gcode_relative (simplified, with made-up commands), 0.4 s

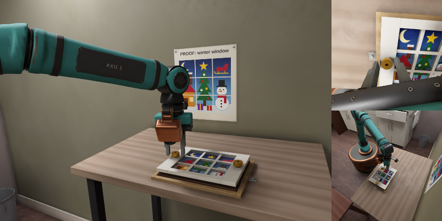R 746 -439 50, 0 0 -100, 18 -98 0, 36. Camera 93 -699 326, 90 39 -20, 39 -92 -6

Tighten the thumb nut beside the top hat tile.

G91 G1 X0.0 Y0.9 Z2.2 A0.1 B-0.4 C34.4 S35.9
